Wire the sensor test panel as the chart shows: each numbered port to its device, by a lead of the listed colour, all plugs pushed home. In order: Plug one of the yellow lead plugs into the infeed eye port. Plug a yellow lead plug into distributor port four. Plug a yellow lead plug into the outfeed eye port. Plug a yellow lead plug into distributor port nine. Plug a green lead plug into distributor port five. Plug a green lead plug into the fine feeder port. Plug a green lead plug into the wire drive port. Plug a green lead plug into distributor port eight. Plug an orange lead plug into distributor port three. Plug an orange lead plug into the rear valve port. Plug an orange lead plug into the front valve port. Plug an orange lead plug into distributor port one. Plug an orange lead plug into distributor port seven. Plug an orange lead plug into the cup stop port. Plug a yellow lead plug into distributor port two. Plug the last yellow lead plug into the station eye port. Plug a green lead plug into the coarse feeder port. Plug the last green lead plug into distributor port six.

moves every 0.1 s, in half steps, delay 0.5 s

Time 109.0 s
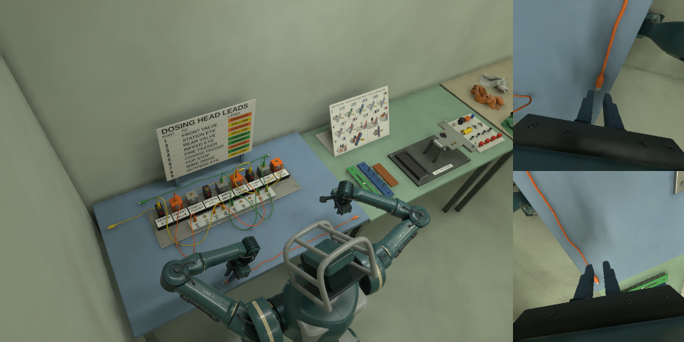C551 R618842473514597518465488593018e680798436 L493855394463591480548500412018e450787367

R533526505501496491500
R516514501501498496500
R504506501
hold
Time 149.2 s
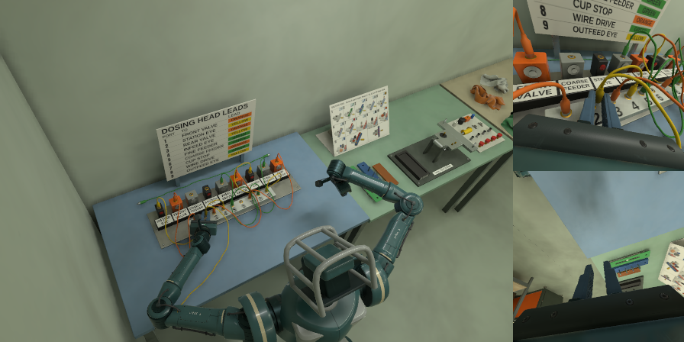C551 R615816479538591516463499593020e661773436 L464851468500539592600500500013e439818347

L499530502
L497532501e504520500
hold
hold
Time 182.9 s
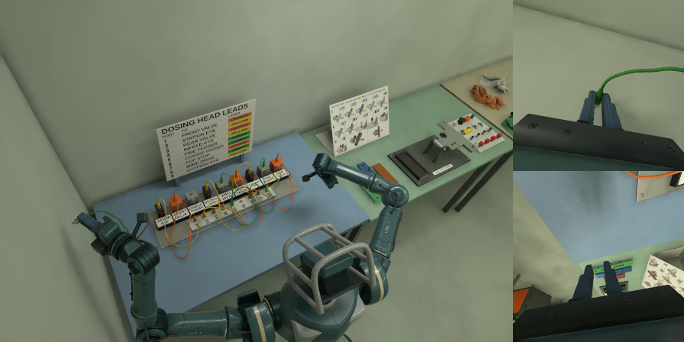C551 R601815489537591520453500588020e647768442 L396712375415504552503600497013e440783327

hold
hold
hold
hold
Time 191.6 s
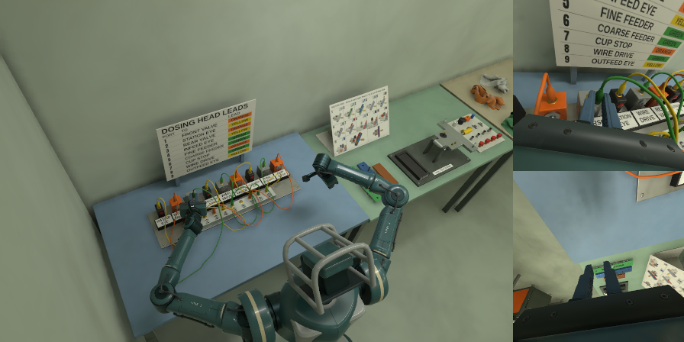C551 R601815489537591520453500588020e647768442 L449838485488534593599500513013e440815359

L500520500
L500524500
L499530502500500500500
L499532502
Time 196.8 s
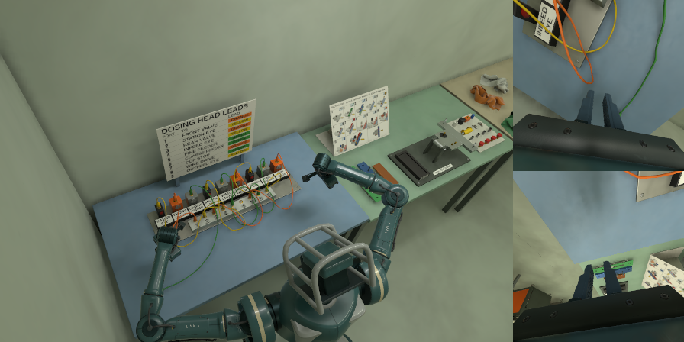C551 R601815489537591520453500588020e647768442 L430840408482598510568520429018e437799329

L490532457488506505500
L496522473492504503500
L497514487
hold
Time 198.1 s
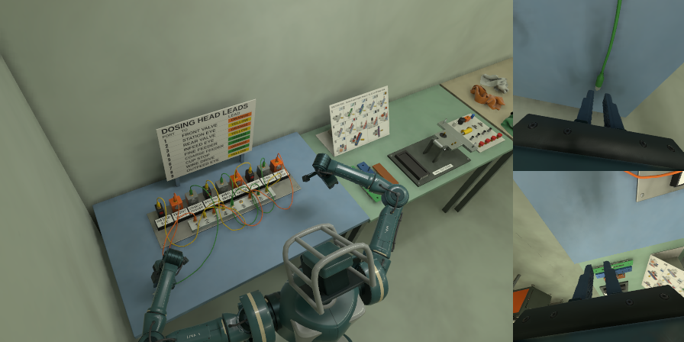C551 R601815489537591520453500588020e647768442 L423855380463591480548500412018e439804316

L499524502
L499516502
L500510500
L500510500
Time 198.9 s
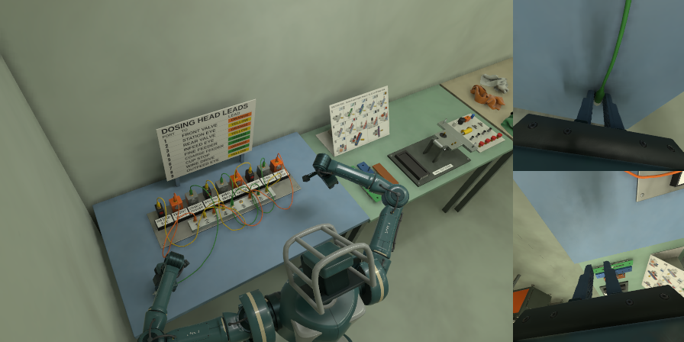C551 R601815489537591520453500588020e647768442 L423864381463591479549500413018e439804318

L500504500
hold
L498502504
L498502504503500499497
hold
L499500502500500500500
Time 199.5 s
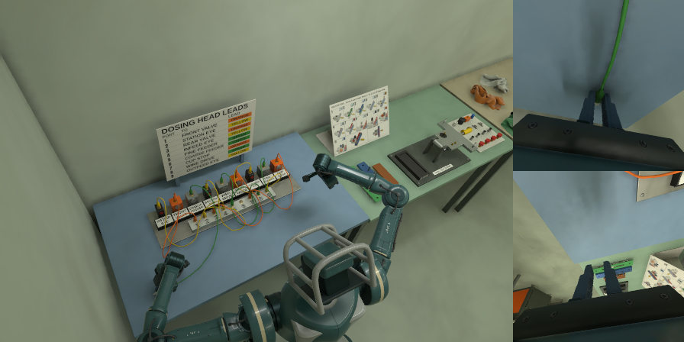C551 R601815489537591520453500588020e647768442 L423864380463590478549500413014e439804318

L500492500
L502478501
L511454505
L520438510
L523442512
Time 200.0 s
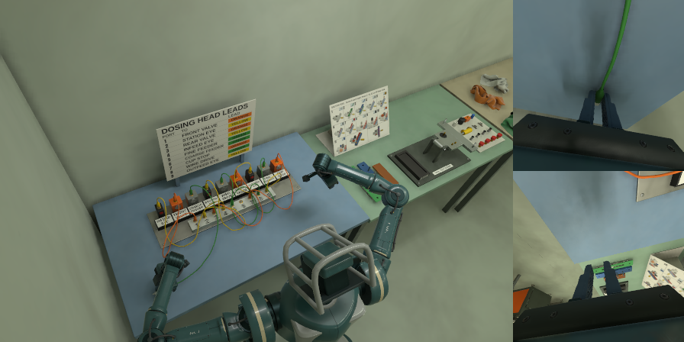C551 R601815489537591520453500588020e647768442 L423864381463591479549500413014e439804318

L520454510
L512476508
L503492504
L500500500500500500500
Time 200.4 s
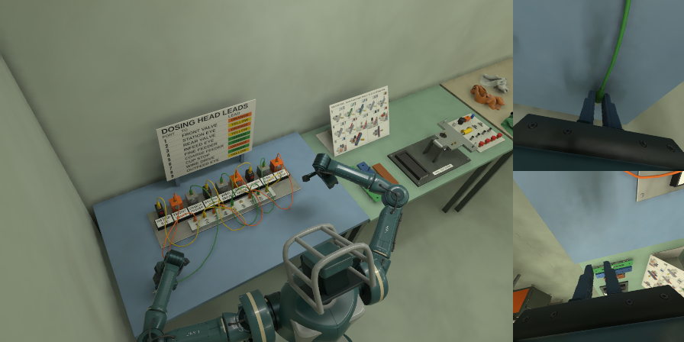C551 R601815489537591520453500588020e647768442 L424859381463591479549500413014e439804318

hold
L502500501
L511496510504498496500
L522490522511494492500
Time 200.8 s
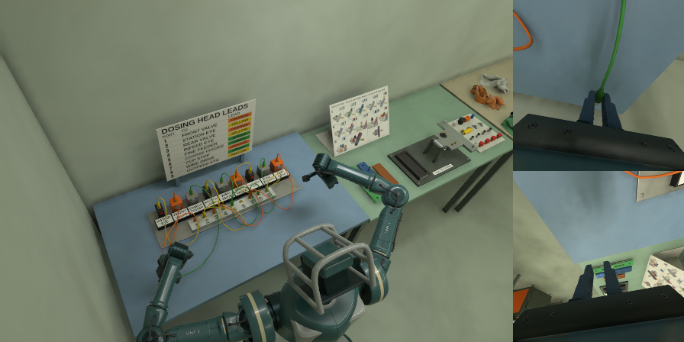C551 R601815489537591520453500588020e647768442 L428850384463591479549500413014e438803320

L539482542521490486500
L554474558528488480500e498486521
L564468570532484476500e498482526
L569468572534482472500
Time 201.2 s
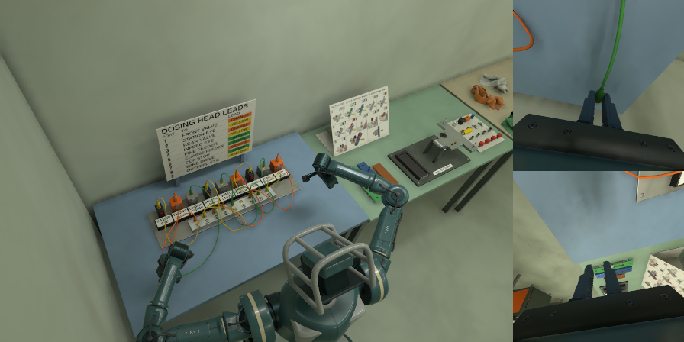C551 R601815489537591520453500588020e647768442 L428849384463591479549500413014e438803321

L571470573534484472500
L571472573534484472500
L571478573533484474500
L573482577535484475500
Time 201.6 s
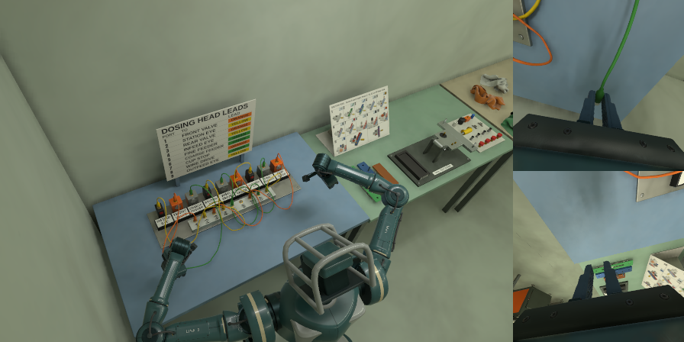C551 R601815489537591520453500588020e647768442 L436846392473596490555507417014e437801324

L573488577535484475500
L573492577533484474500
L573494577533484474500
L573496577532484476500e500496531
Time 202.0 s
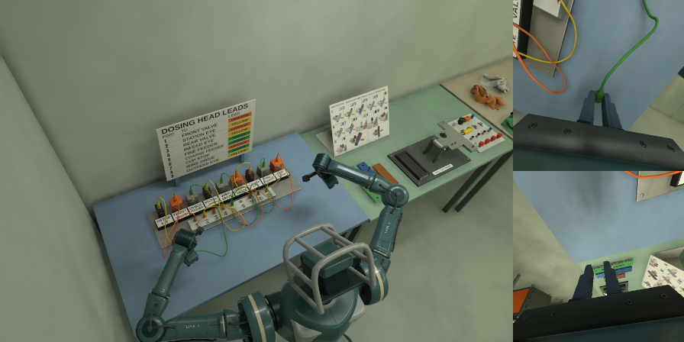C551 R601815489537591520453500588020e647768442 L451840407492599512567514427014e437799329

L573496577532484476500
L572496579535484475500
L572496576534486477500
L572496579534484477500
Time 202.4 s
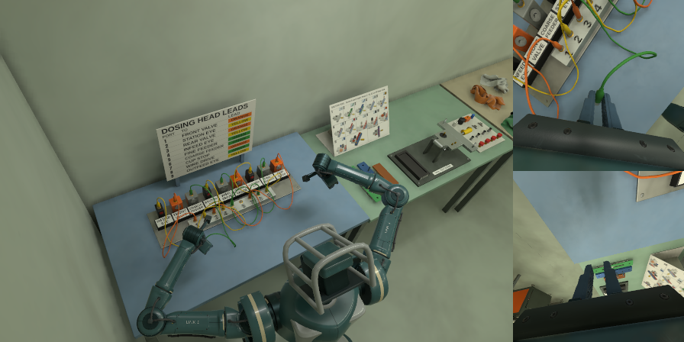C551 R601815489537591520453500588020e647768442 L466837424507593536578517440014e436799335

L571498578532484476500
L572502576532486476500
L559510570528488480500
L550520565524490483500
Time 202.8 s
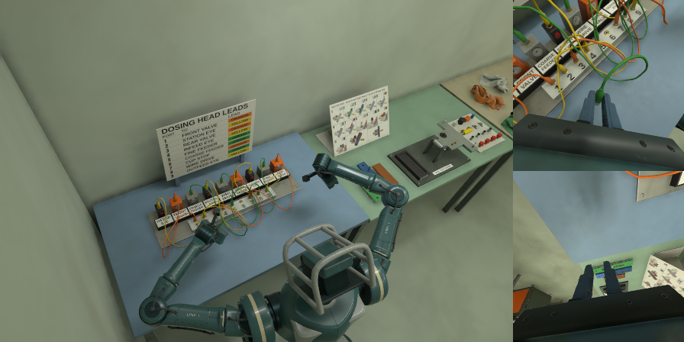C551 R601815489537591520453500588020e647768442 L482836440517580558588515454014e436799343

L541534561518492487500
L533544555513492491500
L526544547513494493500
L521538539512496495500e521542529
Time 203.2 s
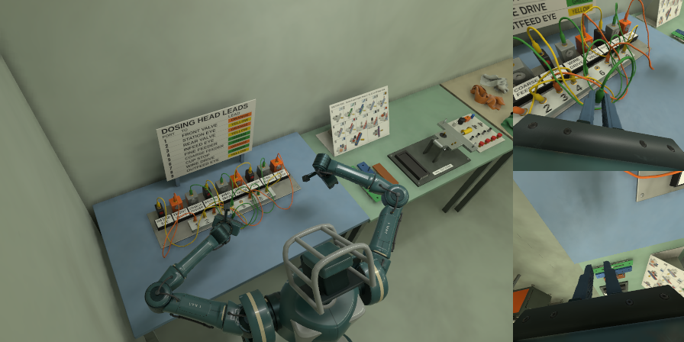C551 R601815489537591520453500588020e647768442 L497836457521561576594508467014e438803356

L513528529506496496500
L507518517
L503510508
L501502503502500501500
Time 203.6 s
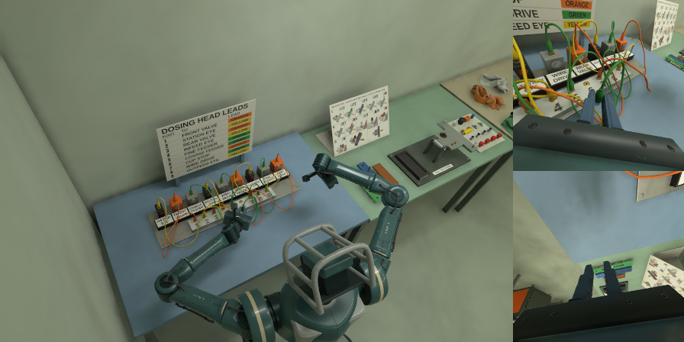C551 R601815489537591520453500588020e647768442 L507842470522548585597502474014e443814369

hold
hold
hold
hold
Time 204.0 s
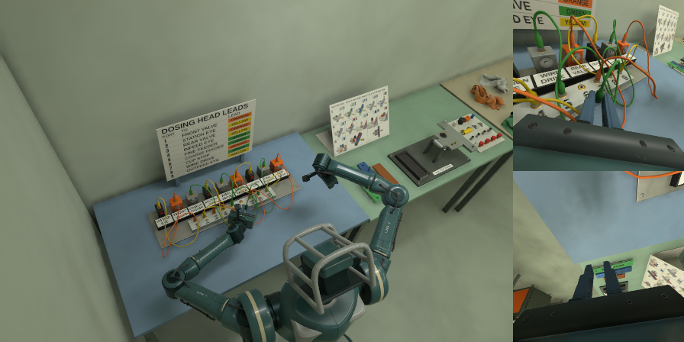C551 R601815489537591520453500588020e647768442 L511848476521543588597500477014e447820374

hold
L493502514
L486502529501500498500
L479502547
L472502555500500500495
L475504550500500500500
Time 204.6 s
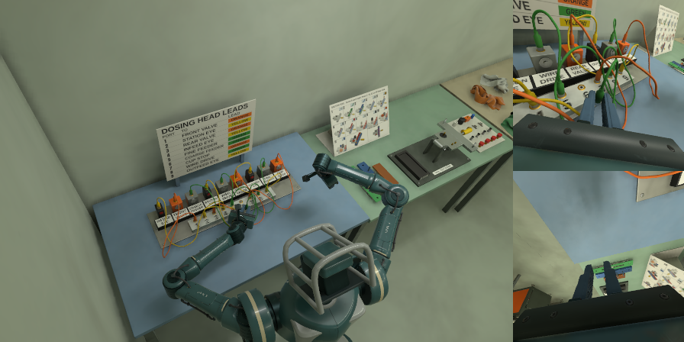C551 R601815489537591520453500588020e647768442 L511849477521543588597500477014e447821374

L482506536e509490518
L491508518
L497510505
L500518500
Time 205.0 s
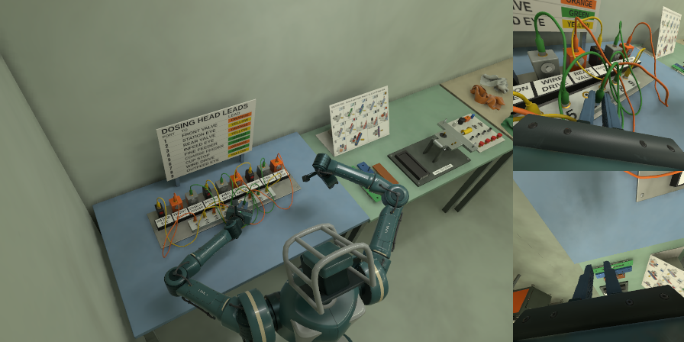C551 R601815489537591520453500588020e647768442 L507849484521542588597500477014e448820376

L500520500
L499524502
L499528502
L499530502
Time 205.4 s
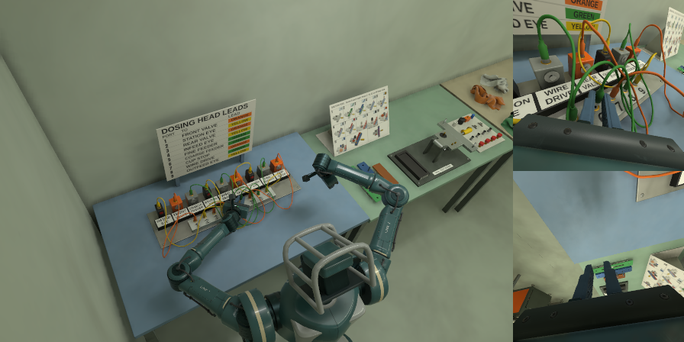C551 R601815489537591520453500588020e647768442 L504851490521542588597500476013e450819380

L499532502
L499526502
hold
hold
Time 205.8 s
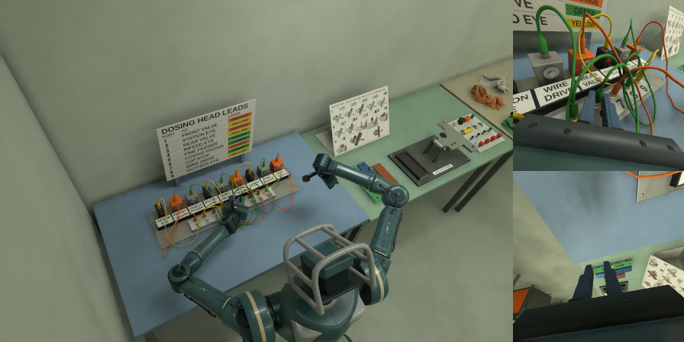C551 R601815488537591520453500588020e647768442 L504853490522541589597500476013e451821379

L499520502
L499512502
L499504502
L499498502
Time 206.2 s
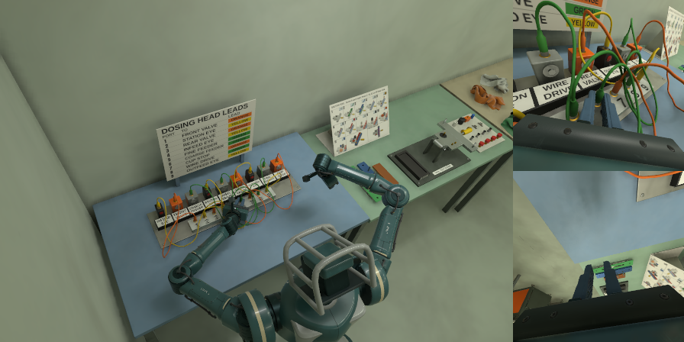C551 R601815488537591520453500588020e647768442 L504854490522540589597500476013e451823379

L499496502
hold
hold
L500496500502500501514
L500498500502500501507
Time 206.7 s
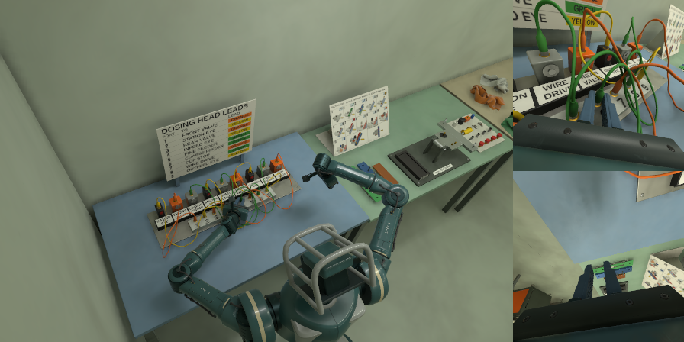C551 R601815489537591520453500588020e647768442 L504854490521542588597500476013e451822379

L500504500
hold
hold
hold
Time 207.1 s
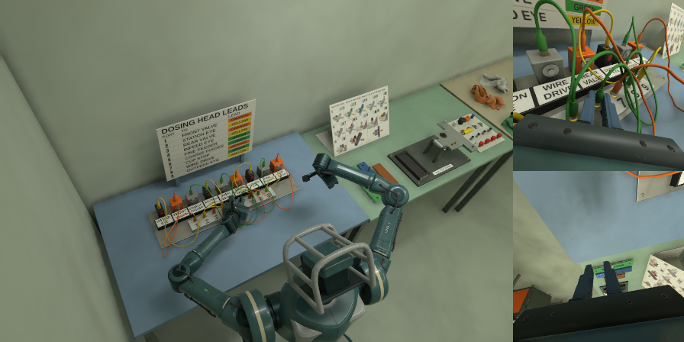C551 R601815489537591520453500588020e647768442 L504854490521543588597500476013e451821380

hold
L501500498
L498496490
L495490479e487490485
L489480463e477480470
L485468450
L479454443
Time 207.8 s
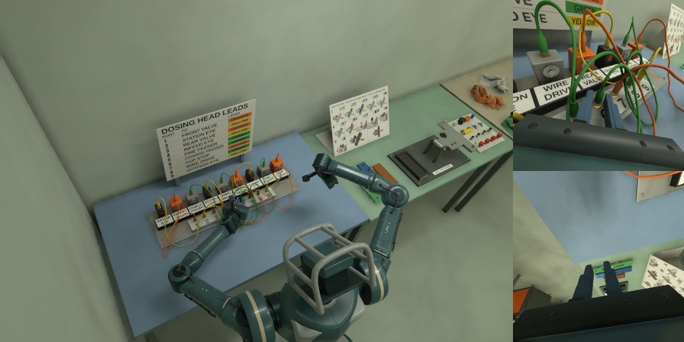C551 R601815489537591520453500588020e647768442 L504854490521542588597500477020e451822380

L476440441
L469438437
L462440434
L453450429
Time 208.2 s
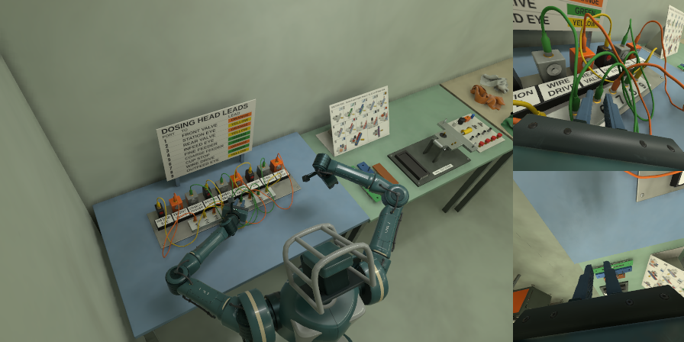C551 R601815489537591520453500588020e647768442 L503852486521542588597500476020e448820376

L445460426e478460406
L441468426
L438470422
L438472422
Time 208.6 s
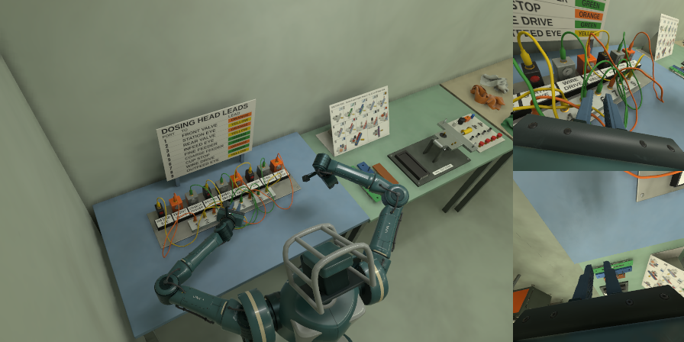C551 R601815489537591520453500588020e647768442 L498840473521542588597500477020e441813364

L438470422
L440470423
L440470423
L438470422
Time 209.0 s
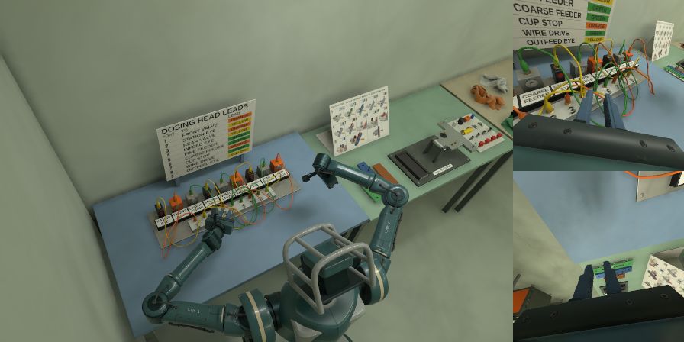C551 R601815489537591520453500588020e647768442 L486831458521542588597500477020e436805344

L437472424
L440472428502500501500e540514419
L447474436
L460482451
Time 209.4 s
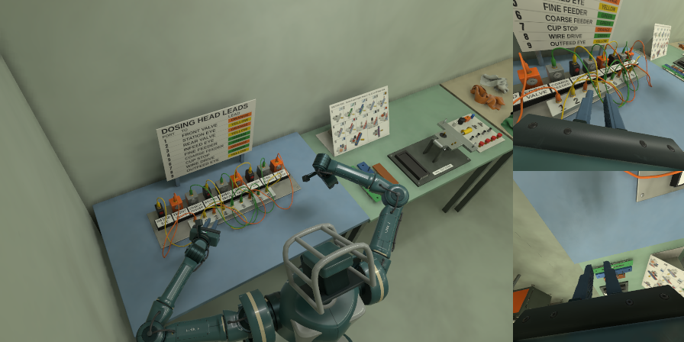C551 R601815489537591520453500588020e647768442 L473825441521542588597500477020e438803321

L473488469
L486494484
hold
hold
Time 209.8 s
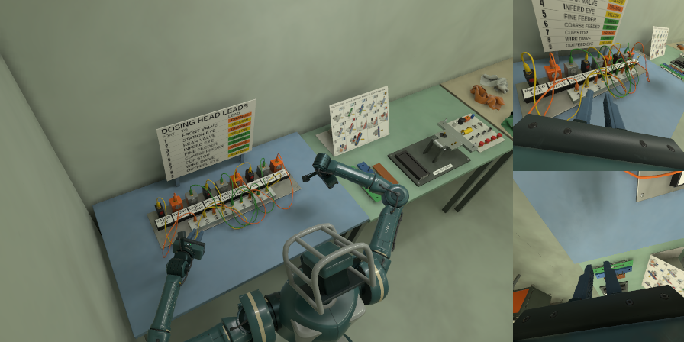C551 R601815489537591520453500588020e647768442 L460818425521542588597500477020e445804301

hold
hold
hold
hold
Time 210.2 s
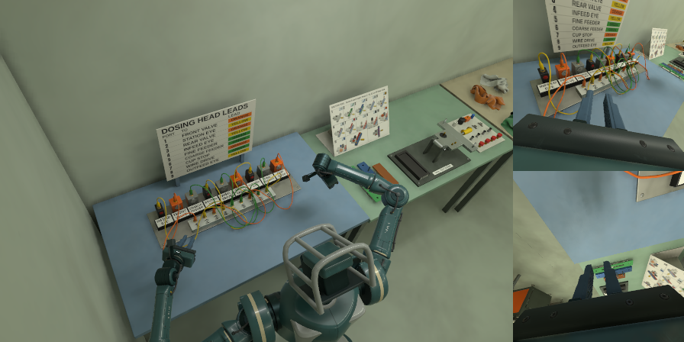C551 R601815489537591520453500588020e647768442 L454815417522542588597500476020e449806294

hold
hold
hold
hold
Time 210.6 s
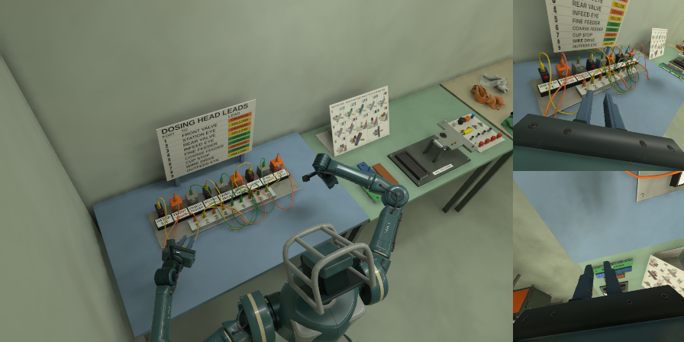C551 R601815489537591520453500588020e647768442 L454815417521542588597500476020e449806294

hold
hold
hold
hold
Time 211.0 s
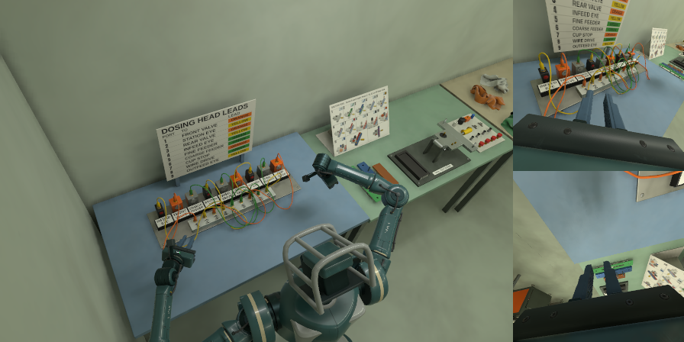C551 R601815489537591520453500588020e647768442 L454815417521542588597500476020e449806294

done
